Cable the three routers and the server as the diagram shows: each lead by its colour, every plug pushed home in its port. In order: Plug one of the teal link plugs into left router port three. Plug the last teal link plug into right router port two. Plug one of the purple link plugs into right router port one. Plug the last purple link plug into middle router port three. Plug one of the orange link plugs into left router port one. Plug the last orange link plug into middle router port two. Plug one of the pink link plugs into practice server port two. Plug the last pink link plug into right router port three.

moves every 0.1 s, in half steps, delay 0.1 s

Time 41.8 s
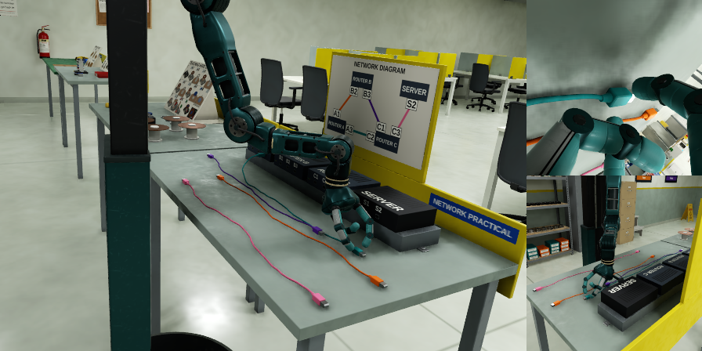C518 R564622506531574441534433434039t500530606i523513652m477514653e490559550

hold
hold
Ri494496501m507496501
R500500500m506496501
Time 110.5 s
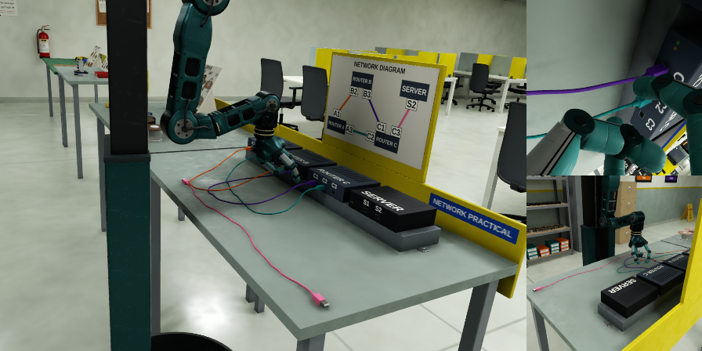C518 R529605579563578501578437500040t500530607i524514653m476514652e447564554

R522508387498530501500
R519508386498530501500
R515508387499530503500
R513510386499530503500
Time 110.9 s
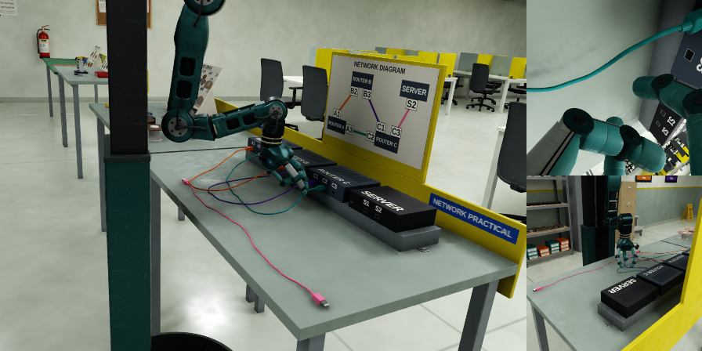C518 R533607556561578488577438483040t500530607i524514653m476514652e446564560

R510510385498528501500
R506508384498528501500
R503506383499528503500
R501506384499528503500
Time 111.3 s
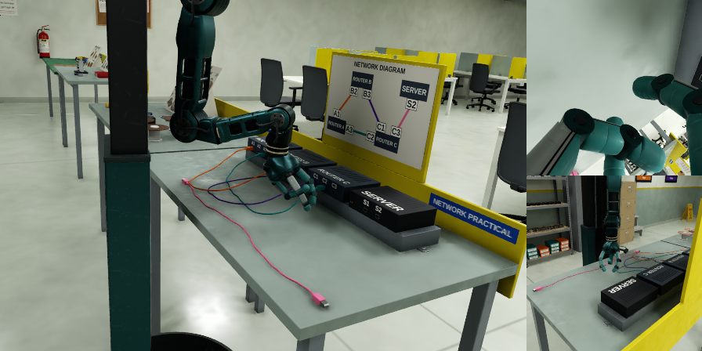C518 R534608532557579476572439468040t500530607i524514653m476514652e452565563

R499508384498528501500
R498506385498526501500
R495504384501526502500
R493504384501526502500
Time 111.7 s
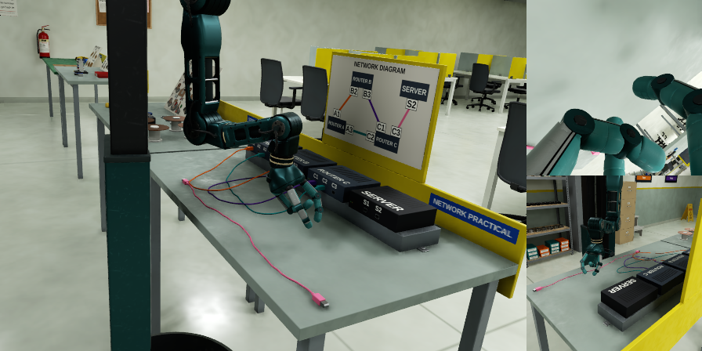C518 R534610508551579466566439455040t500530607i524514653m476514652e462565559

R491504385501526502500
R492504387499526503500
R491502385498528501500
R490502387500528500500
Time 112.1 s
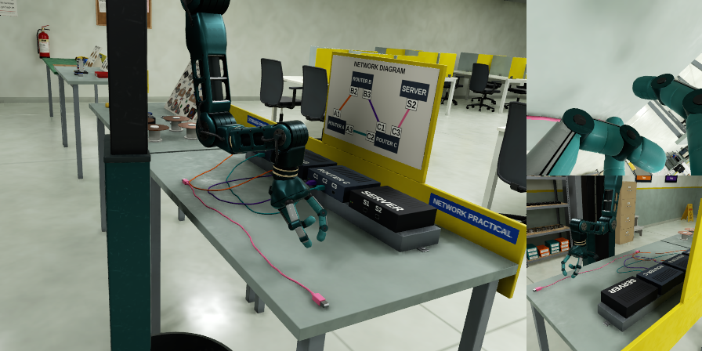C518 R532611484543580458557440444040t500530607i524514653m476514652e472563548

R489504390501526502500
R490506400501526502500
R492508414501524502500
R494512439501520502500
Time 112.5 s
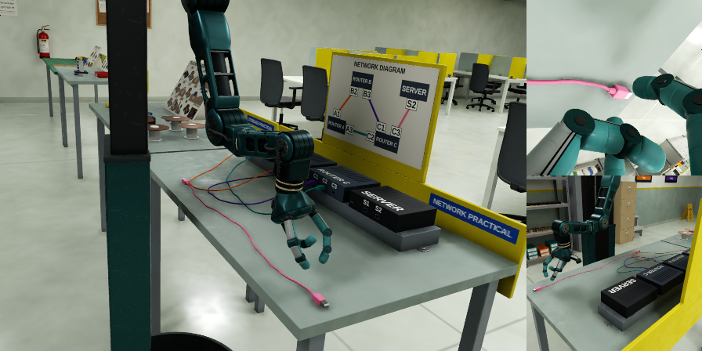C518 R530612462534581452545441433040t500530607i524514653m476514652e480559534

R496512463501516502500
R497508486500510500500
hold
R500500500
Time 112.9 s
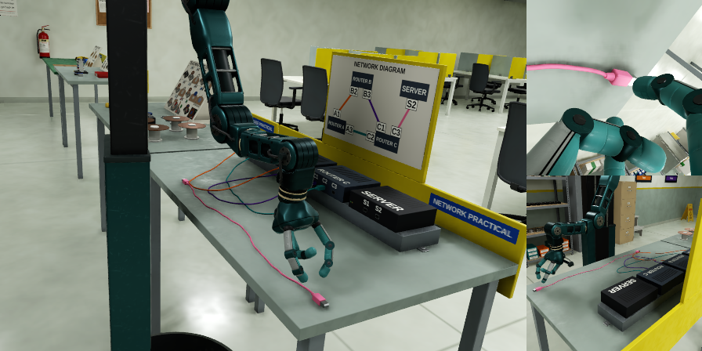C518 R529614455529581449539442429040t500530607i524514653m476514652e483555526

hold
hold
R508512493500502500500
R514524485
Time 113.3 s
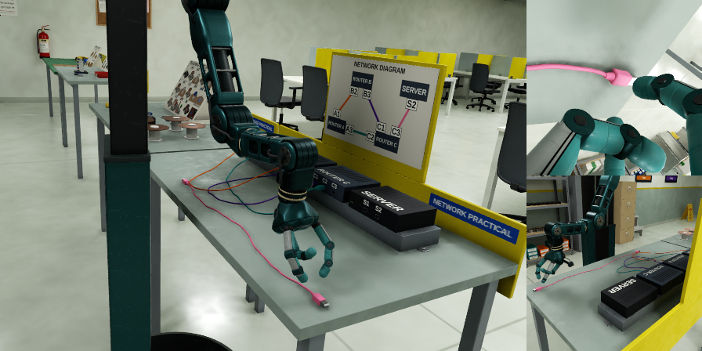C518 R529614454529581449539441429040t500530607i524514653m476514652e483555526

R517532482498502501500
R514534485
R509530491500502500500
R503522495
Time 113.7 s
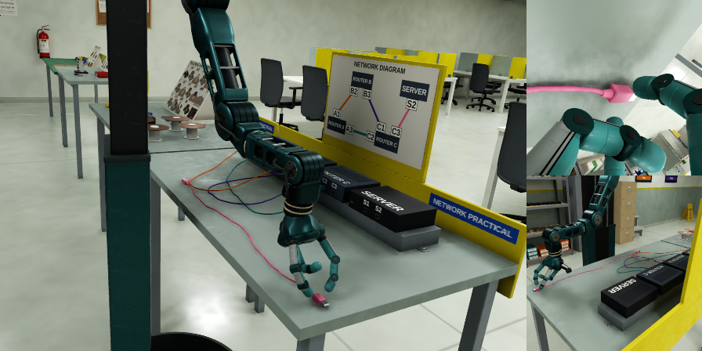C518 R532621451528581448538441429040t500530607i524514653m476514652e486552523

R500512500
hold
hold
R500500500i494496501m506496501
hold
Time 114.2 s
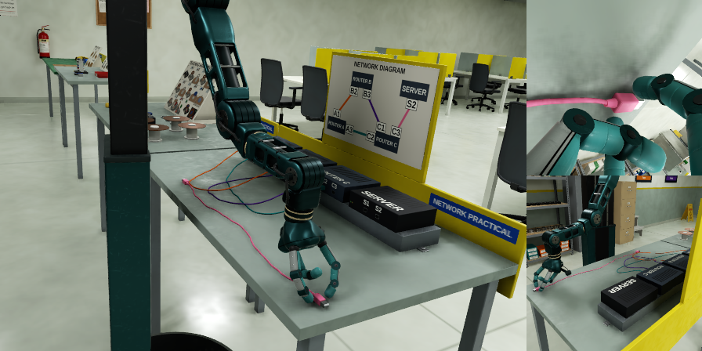C518 R532623451527581448538441428040t500530607i524514653m476514652e487551521

Ri494496501m506496501
Ri493496500m506496501
Ri494496501m506496501
Ri494496500m508496499
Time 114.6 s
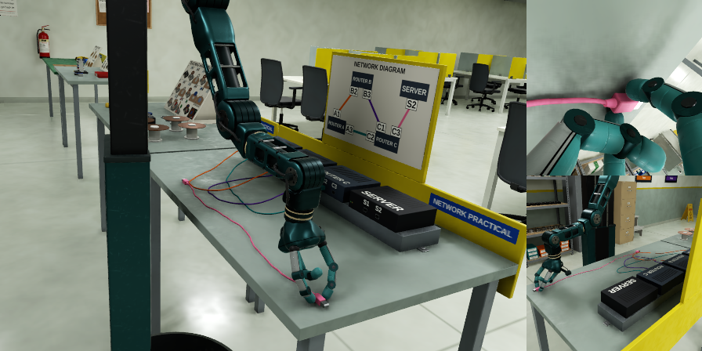C518 R532623451528581448538441429030t500530607i517510655m483510654e487551521

Ri493496500m509495498
Ri491495498m510494497
Rm511494496
hold
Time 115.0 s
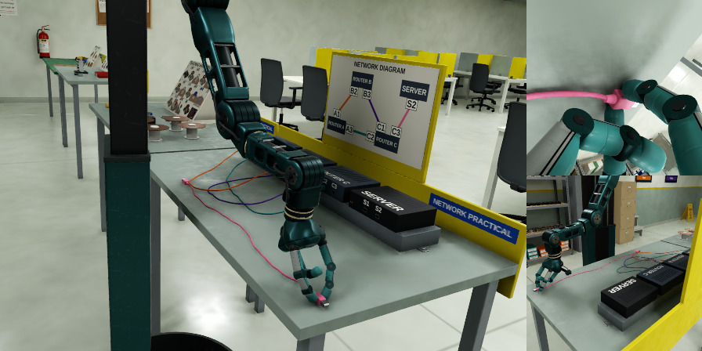C518 R532623451528581448538441429024t500530607i515509657m488507655e487551521

hold
hold
R502492506501492502500
R506480511501482502500m510495495
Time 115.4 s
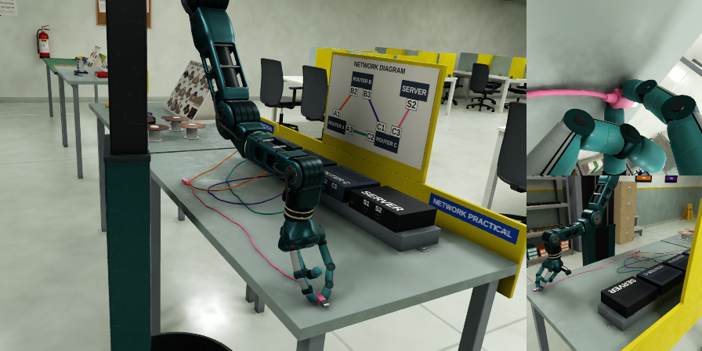C518 R532622451528581448538441429024t500530607i515509657m488507655e487551521

R513472521500472500500i491494496m509496496
R520474534500466500500i490494496m508496496
R525478544500462500500
R529484549500462500500
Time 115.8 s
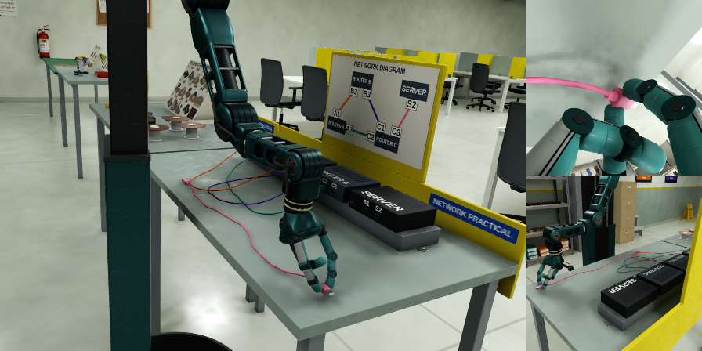C518 R535618455536581454550441436024t500530607i516509657m489506655e485553524

R531488549500462500500
R533490548500460500500
R532490546500460500500
R531492549500460500500
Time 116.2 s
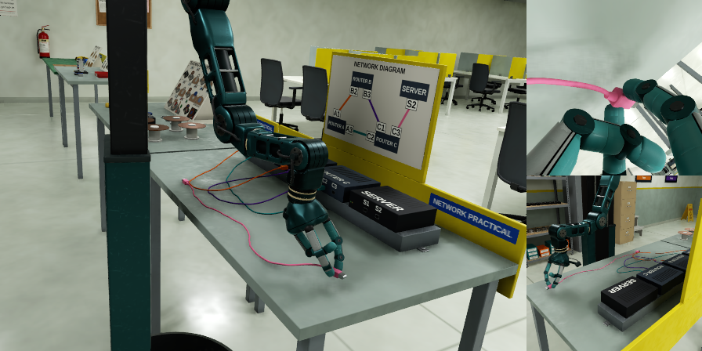C518 R541615465547581465566441453024t500530607i516509658m489506655e485555529

R531492549500460500500
R533492548500460500500
R535492547500462500500
R535492547500462500500
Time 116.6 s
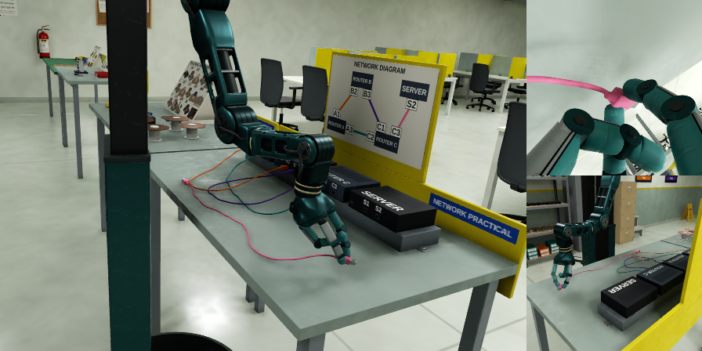C518 R548613476555581480576441473024t500530607i516509658m489506655e486556532

R535492547500460500500
R535490547502460499500
R535492547502460499500
R535492547500460500500
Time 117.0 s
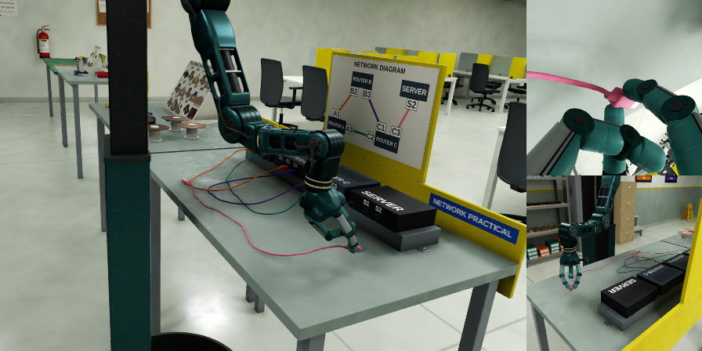C518 R555612486558581496581442495024t500530607i516509658m489506655e488556533

R535492547500462500500
R535492547500462500500
R535494549500462500500
R535494549499462498500
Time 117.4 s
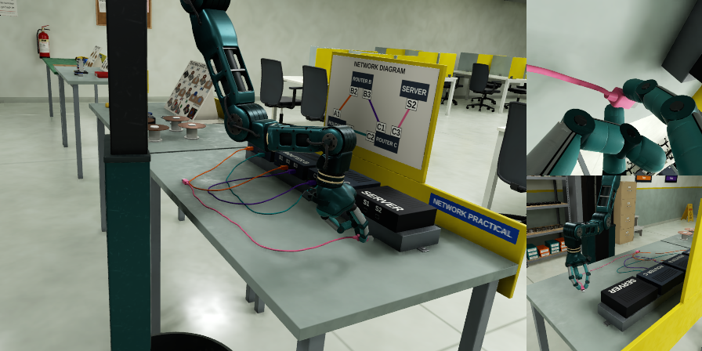C518 R562610497557581512579442518024t500530607i516509658m489506655e492555534

R530494547499464498500
R525496542500470500500
R516498537500476500500
R510500530500484500500
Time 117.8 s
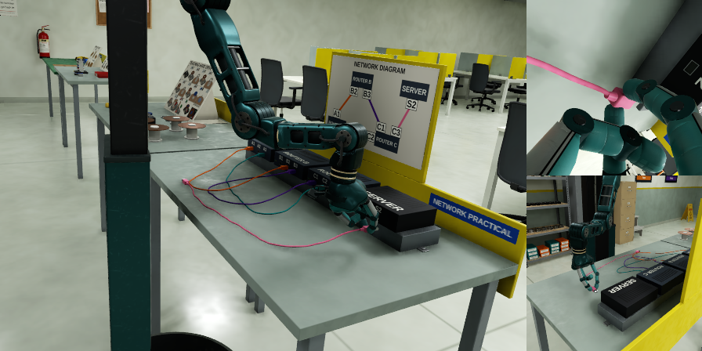C518 R569609507552581526572441537024t500530607i516509658m489506655e497553536

R504502518500492500500
hold
hold
hold
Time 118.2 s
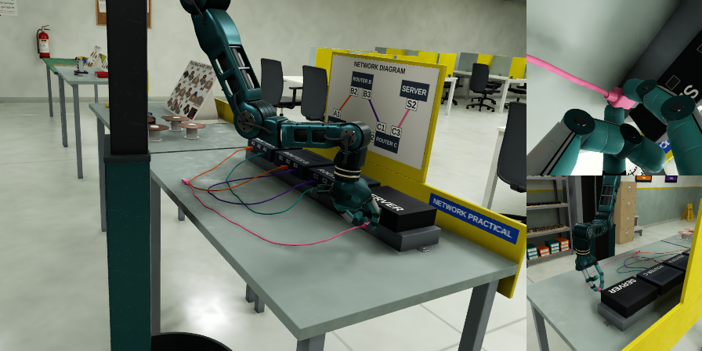C518 R570609511550581530569442543024t500530607i516509658m489506655e497553537

R496498514503494501500
R494498527503488503500
R499496536501486504500
R506496538501488504500
R513498532501492504500
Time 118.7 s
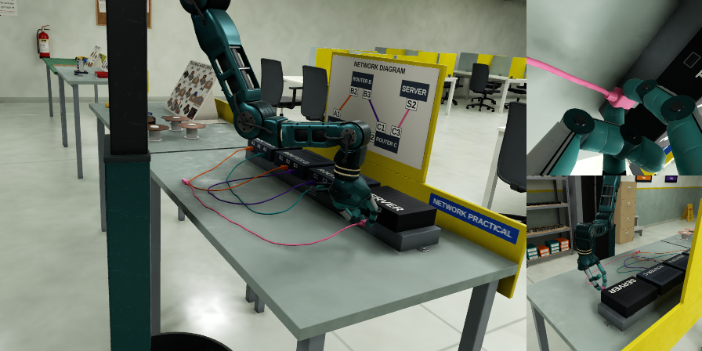C518 R569609515547582534567442546024t500530607i516509658m489506655e497553538

R516500522
R517500513500498500500
R516500510
R516498510
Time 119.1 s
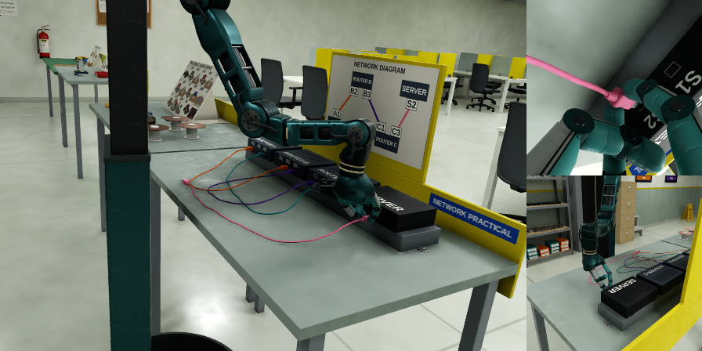C518 R572609521544582536566443548024t500530607i516509658m489506655e500553539

R518498509
R518500509
R520502510
R520502510
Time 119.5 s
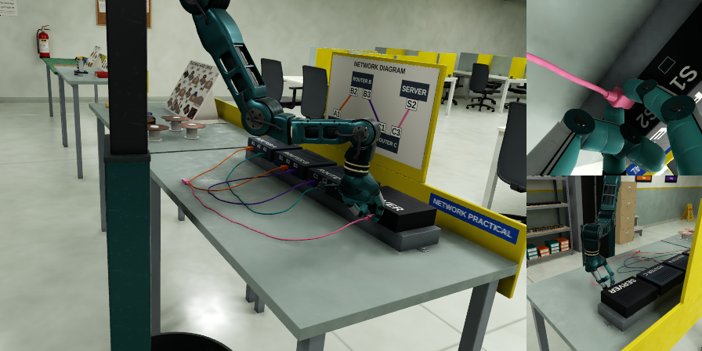C518 R575609522544582536566443549023t500530607i516509658m489506655e502551539

R523500511
R520500510
R518502509
Rm505497498
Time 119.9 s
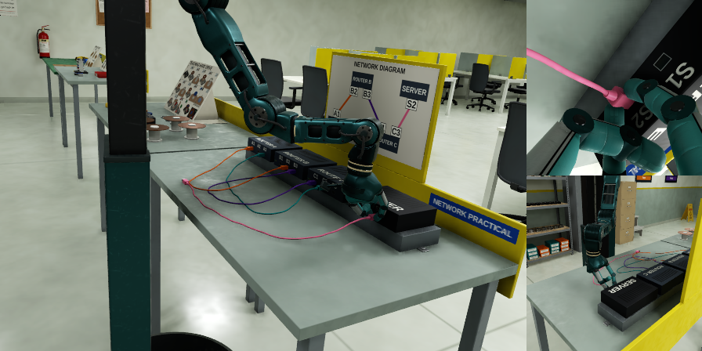C518 R577609523544582536566443549023t500530607i516509658m490505654e504550539

Ri489493495
hold
Ri488493495
R511500507
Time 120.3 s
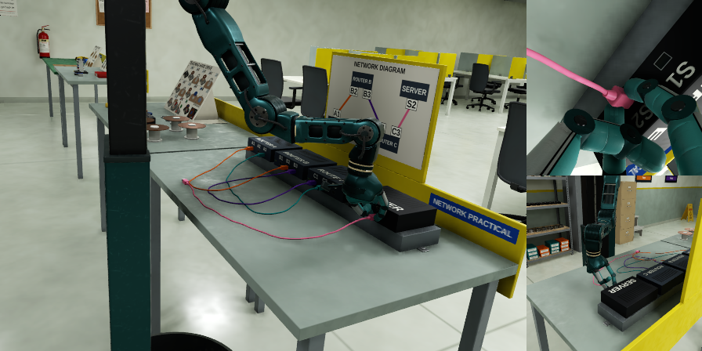C518 R577609523544582536566443549023t500530607i516509658m491505653e505550539

R503500503
R496502499
R496502499
hold
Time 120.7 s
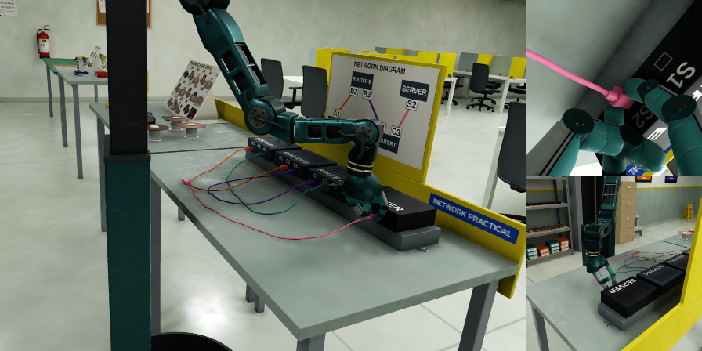C518 R577609523544582536566443549023t500530607i516509658m490506654e504550539

hold
Ri505503501m494504500
Ri506504500
Ri506504499m494504499
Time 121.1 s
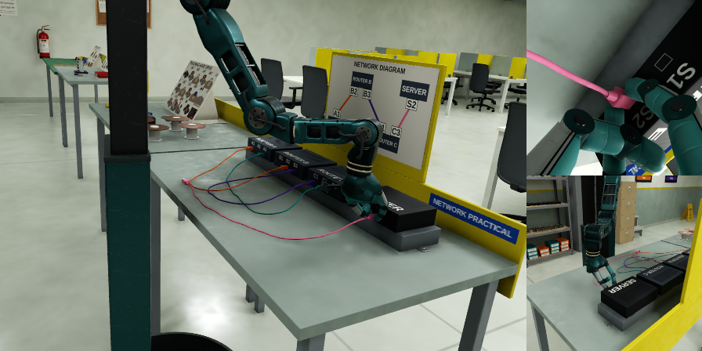C518 R577609523544582536566443549026t500530607i518510658m488507654e503551540

Ri506503499m494504499
Ri504502499m494504499
Ri503502498m493504500
Ri502501498m495503500
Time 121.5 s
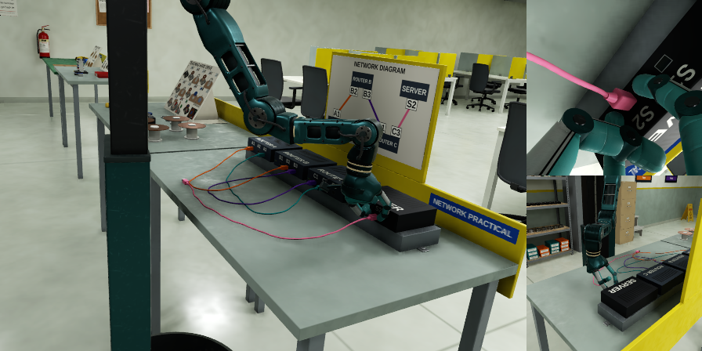C518 R577609523544582536566443549037t500530607i524514657m480511653e503551540

Ri501501498
Ri499499498m497502500
R500500500m496502500
Rm495503500
hold
R498498501i500500499
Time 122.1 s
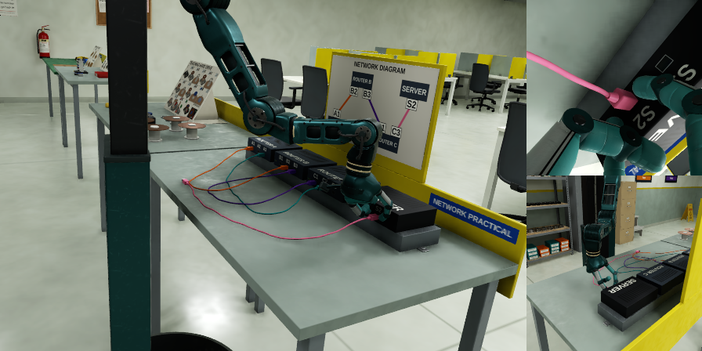C518 R576609523544582536566443549040t500530607i524514653m476514652e503551539

R482488502502494499500
R463480508501486497500m499501502
R441484530501478497500m502499501
R428492556502474499500m503498500
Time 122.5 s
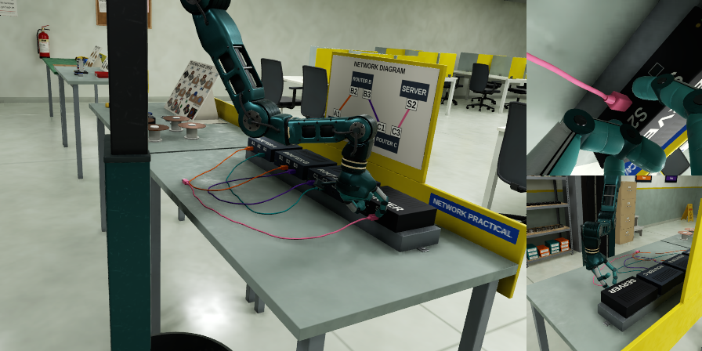C518 R572606524543581539562442552042t500530607i523514653m473516653e500553540

R424502576500472500500
R428508583500472500500
R432512586499474503500
R432514588499474503500
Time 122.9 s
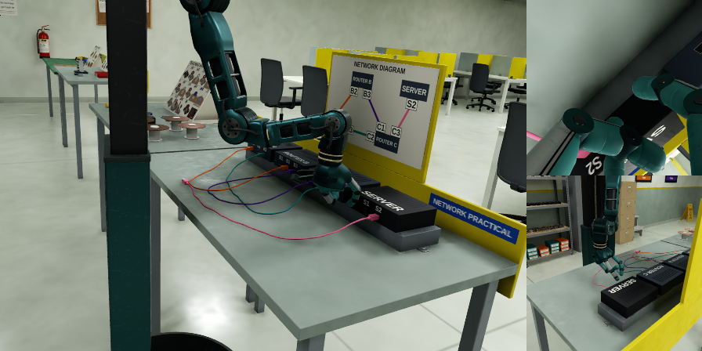C518 R556607539535581547551442563040t500530607i524514653m476514653e487560548

R435514589498476501500
R435514589498476501500
R435514589499476503500
R435514589499474503500
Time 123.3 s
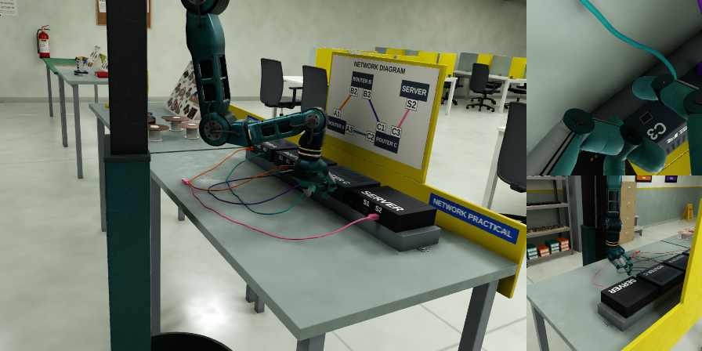C518 R542609558526583550540444573040t500530607i524514653m476514653e473564557

R437512588496474501500
R437512588496476501500
R434510587498476501500
R430510588499474503500m502499499
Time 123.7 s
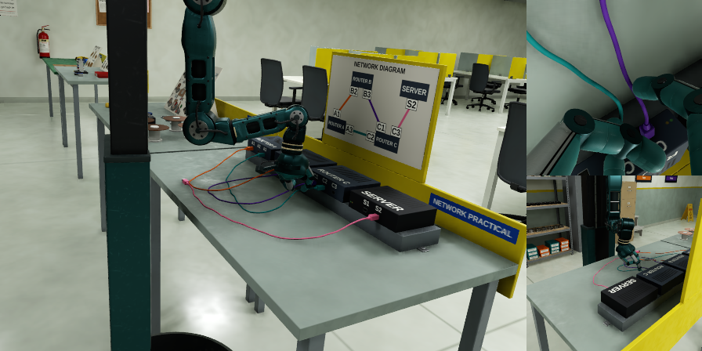C518 R528612576516585551528447580041t500530607i524514653m475515653e460565560

R430508587498474501500
R429508585500474500500
R426506582500474500500
R423504580500474500500
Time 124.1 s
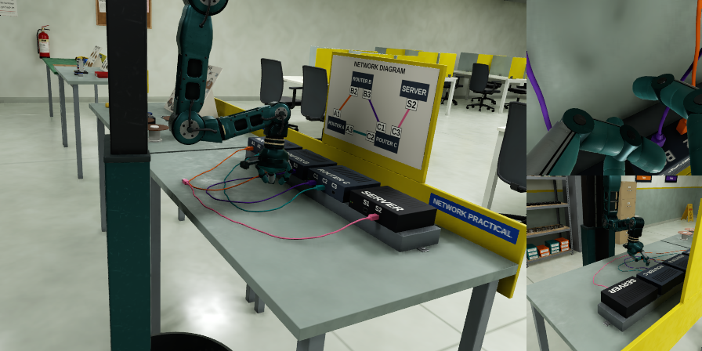C518 R513614594506586551512449585040t500530607i524514653m476514652e451564557

R420502575500474500500
R415502568503474501500
R408500560503474501500
R403498549503474501500
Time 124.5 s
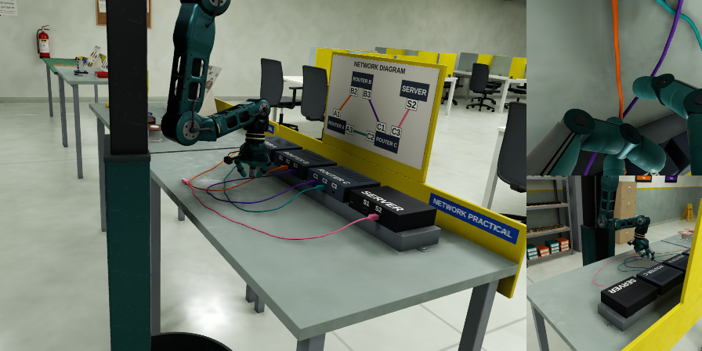C518 R496614609497586551496449586040t500530607i524514653m476514652e449564550

R396496537504474501500
R394496525507476502500
R392494511509476503500
R391494501509476503500
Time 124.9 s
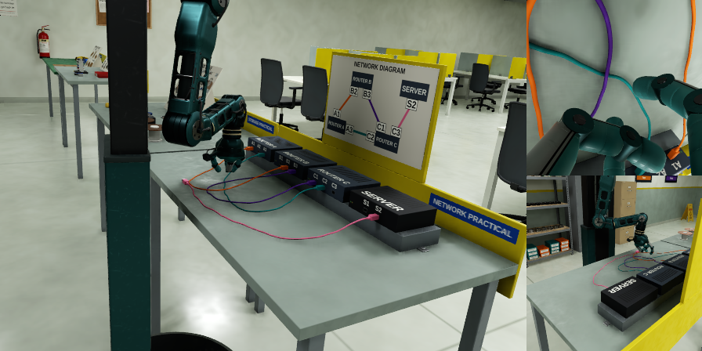C518 R474614615489585551481447583040t500530607i524514653m476514652e451562541

R392494492510476505500
R394496487513478506500
R406502485515480506500
R423506483515480508500
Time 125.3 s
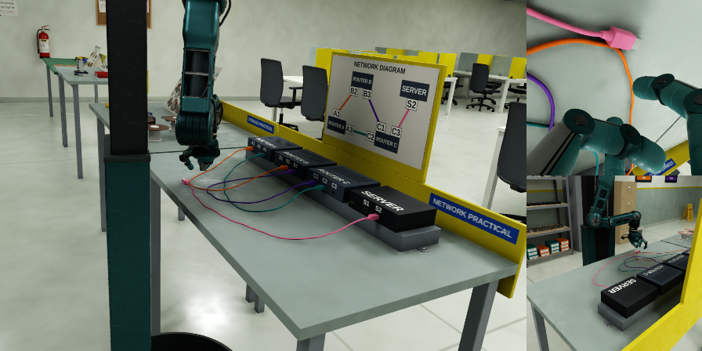C518 R452613613478581555470441575040t500530607i524514653m476514652e460560530

R450510489513484508500
R475510494511488507500
R491506499
R497502499503498503500
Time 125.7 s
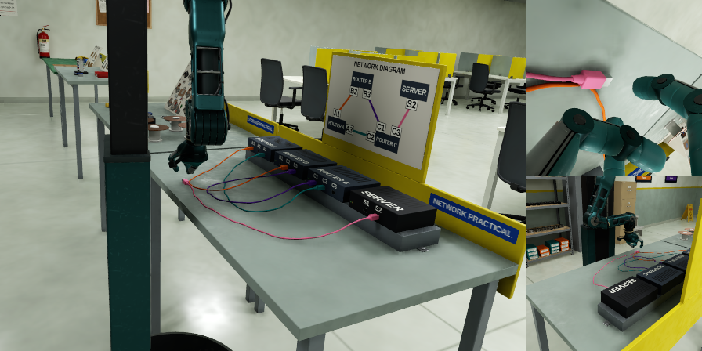C518 R443614611469575559465434566040t500530607i524514653m476514652e469557525

hold
hold
R494514506499500503500
R487528513497500505500
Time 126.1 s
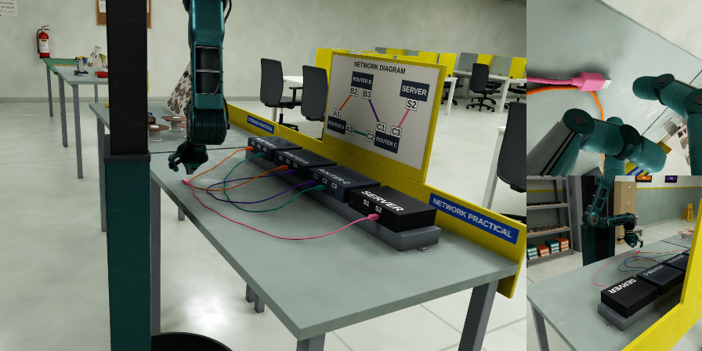C518 R442615611469574559466433566040t500530607i524514653m476514652e468557524

R485538513497500505500
R489540510
R494534506
R500524500498500501500
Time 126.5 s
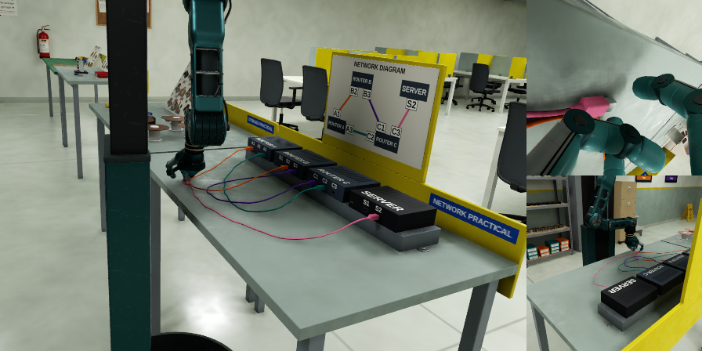C518 R440622614467574558467433567040t500530607i524514653m476514652e468558528

R507514496
R515506495
R522504491
R525504487m500500501
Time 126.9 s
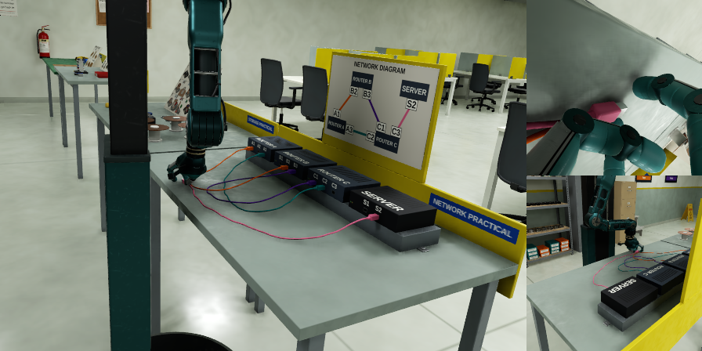C518 R441624613466574558468433566040t500530607i524514653m476514652e467558528

R523504482
R518504479
R510502480499502498500m502499501
R503498484501502496500m503498500
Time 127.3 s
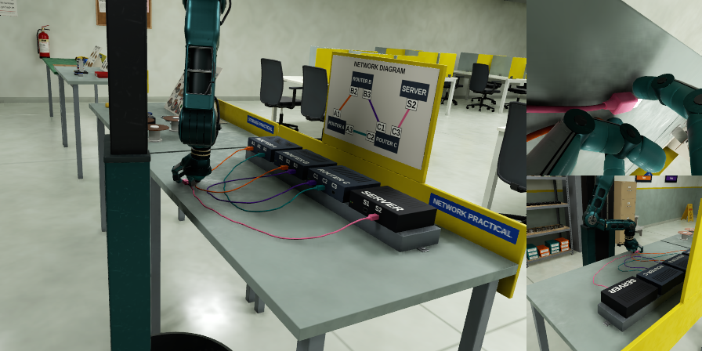C518 R445624610466574558468433566041t500530607i524514653m475515653e463557524

R497496491501500496500m506497498
R495496497501500496500m506497497
R496496499501500497500m501500499
Rm498501500
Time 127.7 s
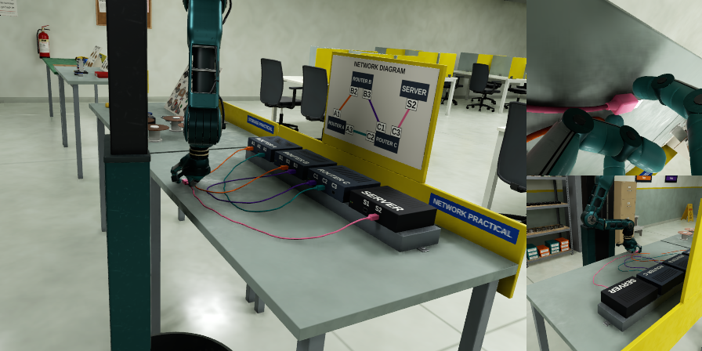C518 R445624609469574559466433566037t500530607i524514653m480512652e466556522

Rm497502501
hold
Ri493496501m506496501
Ri494496501m506496501
Ri494496501m506496501
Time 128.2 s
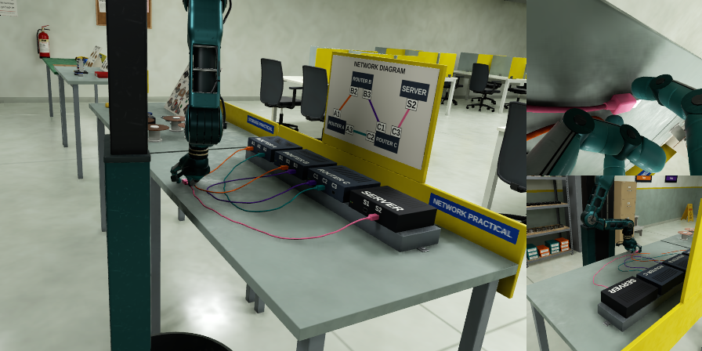C518 R445623609469574559466433566035t500530607i521512653m480512653e466556522

Ri494496501m506496501
Ri493496500m507496500
Ri492495499m508496499
Ri491495498m508495498
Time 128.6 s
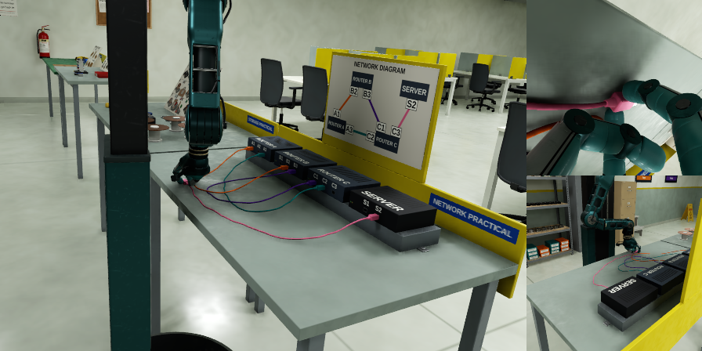C518 R445623609469574560466433566026t500530607i515509655m486508655e466556522

Ri490494497m509495498
Rm509495497
R500504500m509495496
Rm509495496
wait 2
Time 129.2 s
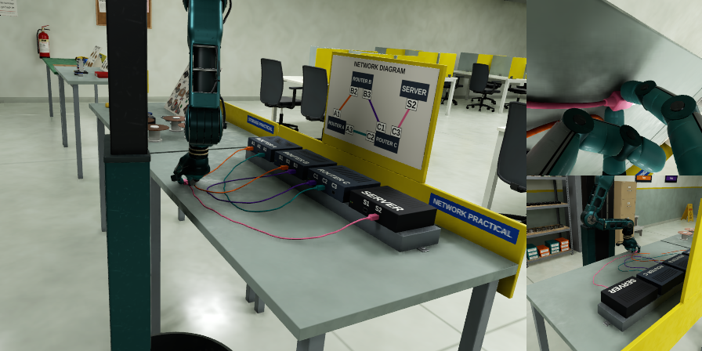C518 R445623609469574560466432565024t500530607i514508656m487508656e466556522

R510490505495508497500
R525476511490516495500
R552468525488524496500
R578470533488530496500
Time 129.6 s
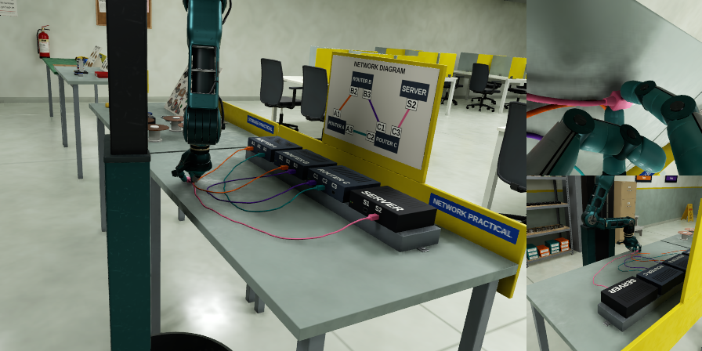C518 R448620610475577559469436571024t500530607i514508656m487508656e465556523

R599474537491534497500
R606478534492536496500
R612482526493536498500
R613486515493536498500
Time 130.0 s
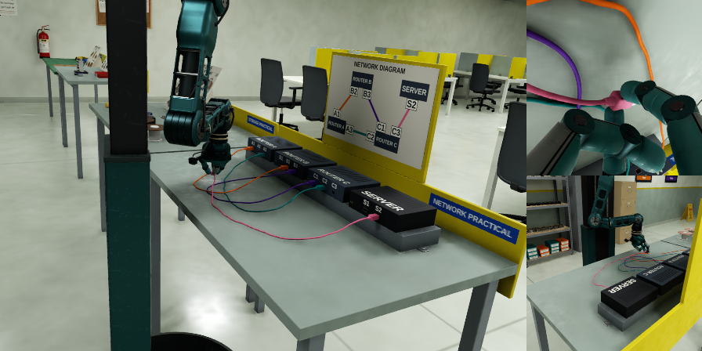C518 R469615617490581558486441580024t500530607i514508656m487508656e453560533

R612488501496538499500
R609488487497540499500
R604486470501542497500
R596486458501542497500
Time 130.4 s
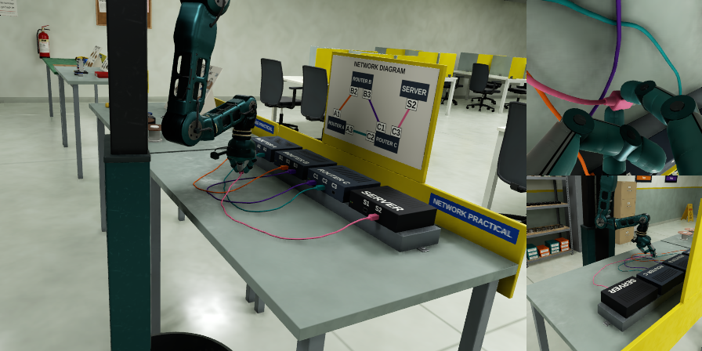C518 R492612616505582556509443582024t500530607i514508656m487508656e450563546

R589486443503542497500
R585486434505540496500
R580486423505540496500
R573486417505540496500
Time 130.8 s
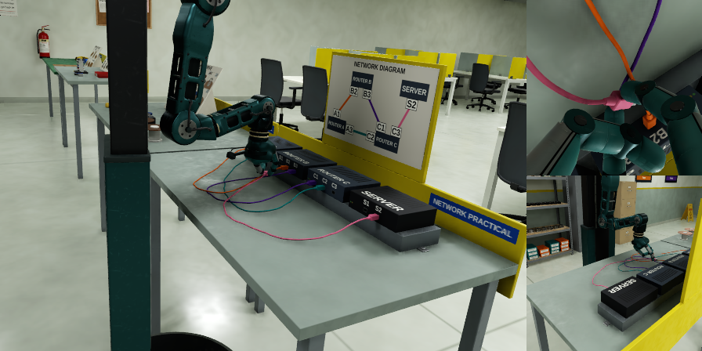C518 R511609604522580555531441574024t500530607i514508656m487508656e448564552

R567484410505540496500
R565484409506540494500
R561482406506538494500
R559482405504538494500
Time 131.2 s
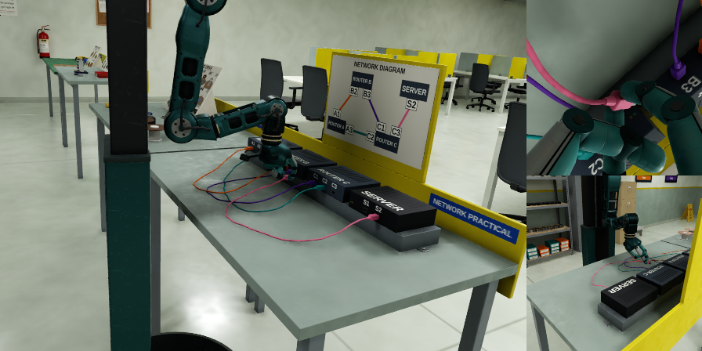C518 R525606586539577550548436560024t500530607i514508656m487508656e447564558

R558482403504538494500
R558486407504538494500
R551490420503536495500
R545496439499532498500
